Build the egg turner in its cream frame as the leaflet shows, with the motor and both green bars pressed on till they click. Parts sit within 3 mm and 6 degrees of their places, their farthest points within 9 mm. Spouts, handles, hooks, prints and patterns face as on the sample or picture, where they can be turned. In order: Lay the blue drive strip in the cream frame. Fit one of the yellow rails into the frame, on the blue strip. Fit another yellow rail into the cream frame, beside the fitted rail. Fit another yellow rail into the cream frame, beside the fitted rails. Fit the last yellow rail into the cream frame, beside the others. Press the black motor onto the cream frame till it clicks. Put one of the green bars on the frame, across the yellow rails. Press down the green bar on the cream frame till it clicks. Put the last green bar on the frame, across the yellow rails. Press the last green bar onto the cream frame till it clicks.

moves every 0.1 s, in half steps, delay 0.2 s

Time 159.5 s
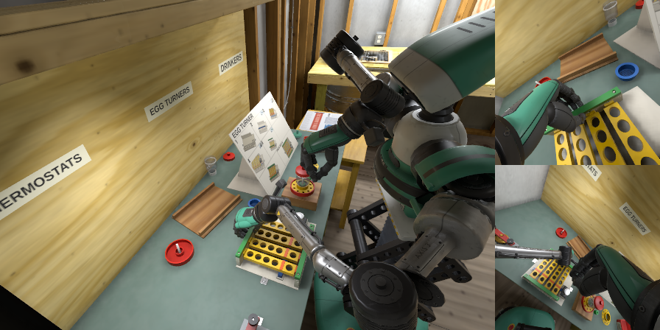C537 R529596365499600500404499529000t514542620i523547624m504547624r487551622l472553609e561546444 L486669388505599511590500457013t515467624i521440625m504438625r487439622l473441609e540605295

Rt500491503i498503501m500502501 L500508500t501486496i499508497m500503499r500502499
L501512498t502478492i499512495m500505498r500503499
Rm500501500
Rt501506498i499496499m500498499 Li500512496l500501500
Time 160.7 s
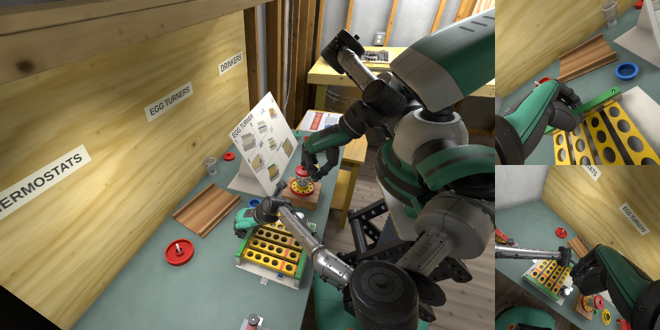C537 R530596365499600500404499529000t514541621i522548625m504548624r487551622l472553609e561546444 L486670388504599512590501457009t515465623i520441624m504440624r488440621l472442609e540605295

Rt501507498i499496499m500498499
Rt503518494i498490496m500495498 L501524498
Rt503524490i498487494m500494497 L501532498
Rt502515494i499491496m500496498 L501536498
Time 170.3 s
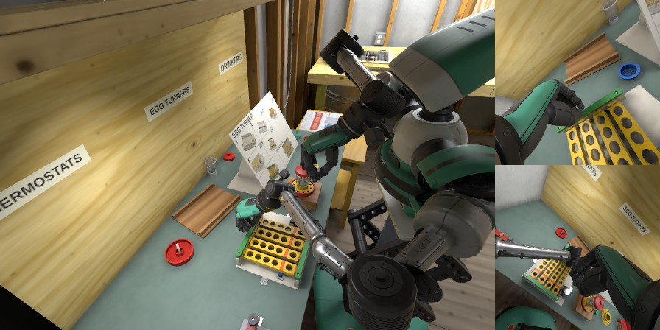C537 R529596365499600500404499529000t514542620i522548624m504547624r487551622l472553609e561546444 L487660387500600500590500457000t514456623i522446625m503449625r488449621l473446609e539601296

Rt500492502i501501501m499502501 L500442500t500524499i498484499m501481499r501483499
Rm500501500 L502458501i498489498m501488498r501491499l501489498
Rt501499500i500501500 L502476501r500493499l501494498
Rt502513496i499494497m500497498 L500488500t501501500i500496499m500496499r500495499l501496499
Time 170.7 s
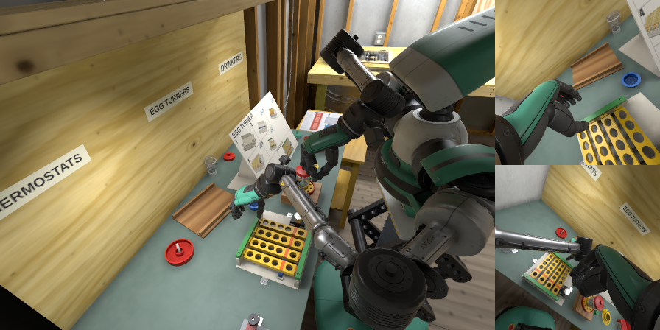C537 R529596365499600500404499529000t514538622i522548625m504549625r487551622l472553609e561546444 L487646387500600500590500457050t514487625i522421627m504422627r487422622l471419611e539596296

Rt503523491i498488494m500494497
Rt503522490i498488494m500494497
Rt502513494i498492496m501496498
Rt501501499i497498499m501499499
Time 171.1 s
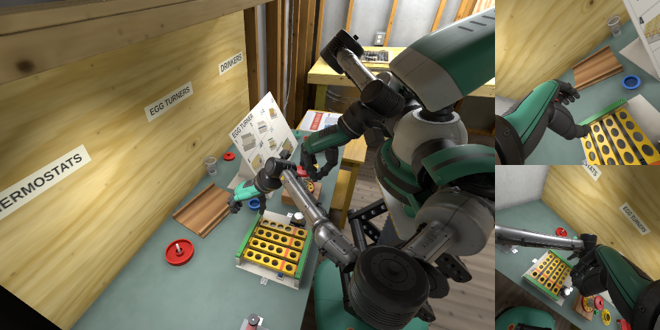C537 R529596365499600500404499529000t514541621i523547624m504548624r487551622l472553609e561546444 L487643387501600500590499457060t515491624i521415625m504416625r487415621l472413609e539595296

Rt500492503i497503502m501501501
Rt500490503i499503502m500502501
hold
R502500501
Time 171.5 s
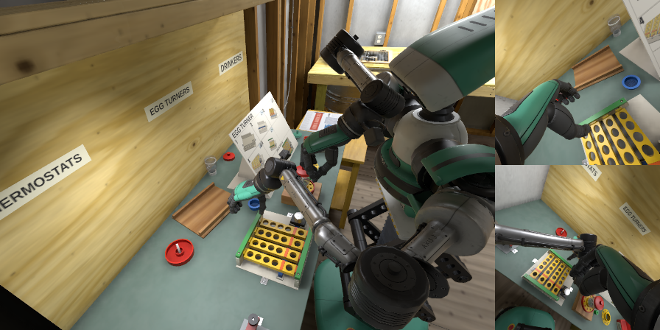C537 R529596365499600500404499529000t514543620i523548625m504548624r487551622l472553609e561546444 L487643387501600500590499457060t515491624i521415625m504416625r487415621l472413609e539595296

R504500502t500497501i500507502m500504500r500503500l500504500e506494501
R508498506t500497501i500510501m500508500r500508500l500506500e514486504
R513498510t500497501i500511501m500510500e516482508
R517500515t500498501i499510500r500507500l500506500e514484513
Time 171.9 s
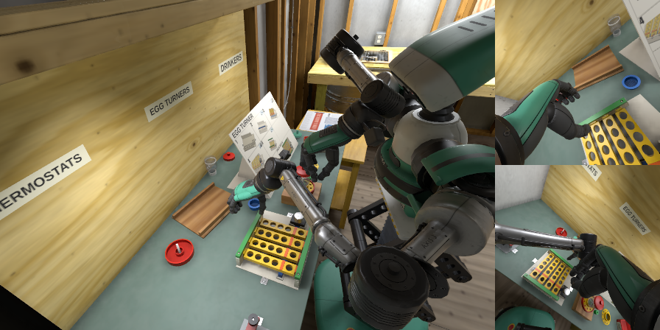C537 R529596366499600500404499529000t514535622i522550626m504550625r487552622l472554609e562545444 L487643387501600500590499457060t515491624i521415625m504416625r487415621l472413609e539595296

R521500517i499504499l500505500
R521500521t501496501i499504499m500505501r500506500l500507500
R520498523t501492501i500508499m500510500r500509500l500508500
R518498526t501487501i500513500m500513500r501509500l500511500
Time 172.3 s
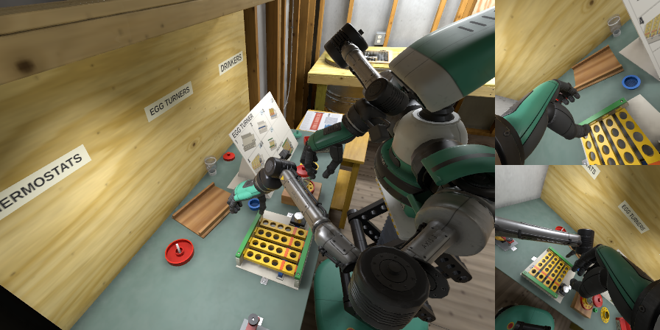C537 R533596368499600500404499529014t514532624i521562626m504560625r487560622l472561609e564542447 L487643387500600500590499457060t515491624i521415625m504416625r487415621l472413609e539595296

R517500526t500485500i500515500m500513500r501512500l500513500
R517500526m500510500r500511500l500512500
R516500527l500508500
R516498527m500503500r500504500
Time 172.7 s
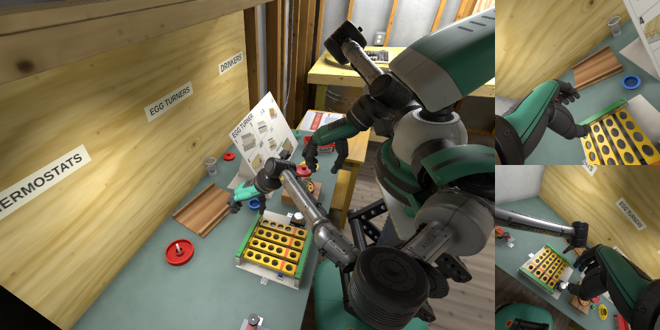C537 R536596373499600500404499529039t515520625i521574626m504573625r488571622l472574610e566542452 L487643387501600500590499457060t515491624i521415625m504416625r487415621l472413609e539595296

R516498527
R516500527r500501500
R515500525
R510500516
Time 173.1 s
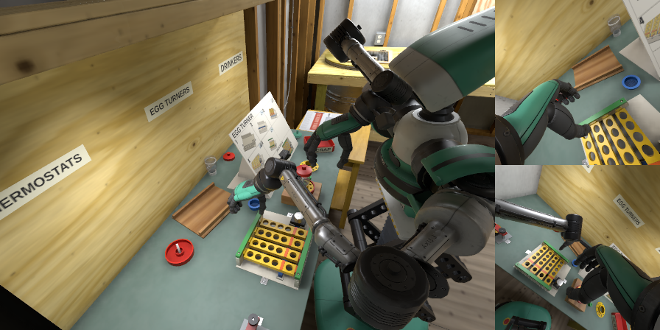C537 R540596379499600499404499529050t515514624i521579625m504579625r488579622l472582610e567541458 L487643387501600500590499457060t515491624i521415625m504416625r487415621l472413609e539595296

hold
hold
hold
hold
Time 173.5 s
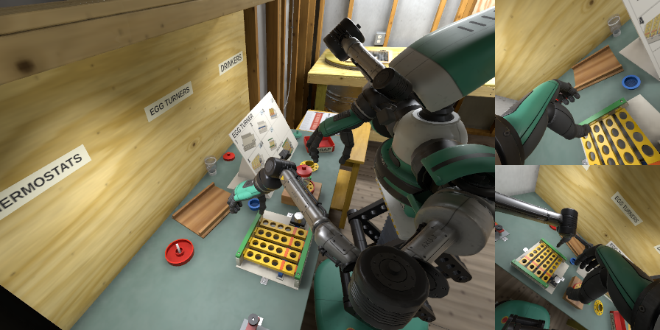C537 R542596383499600500404499529051t515514624i521579625m504579625r488580622l472582610e568541461 L487643387501600500590499457060t515491624i521415625m504416625r487415621l472413609e539595296

hold
hold
hold
hold
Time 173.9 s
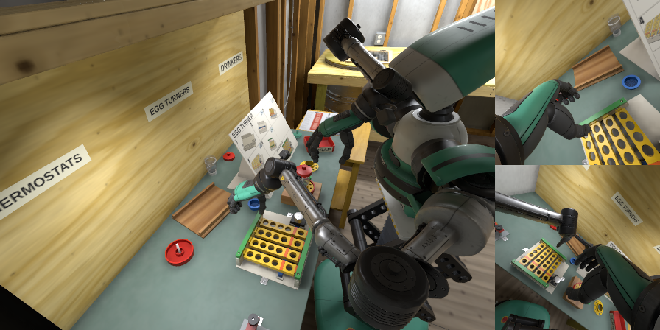C537 R542596382499600500404499529051t515514624i521579625m504579625r488580622l472582610e567541461 L487643387501600500590499457060t515491624i521415625m504416625r487415621l472413609e539595296

hold
hold
hold
hold
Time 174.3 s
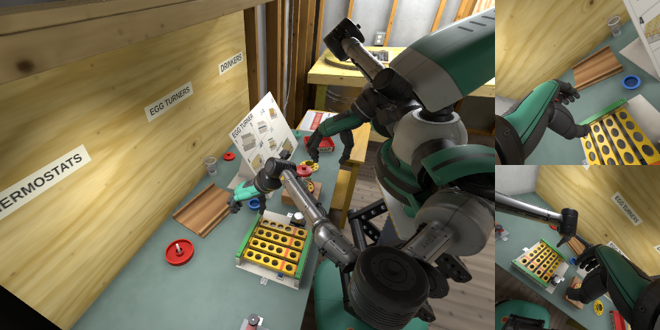C537 R542596382499600500404499529051t515514624i521579625m504579625r488580622l472582610e567541461 L487643387501600500590499457060t515491624i521415625m504416625r487415621l472413609e539595296

done
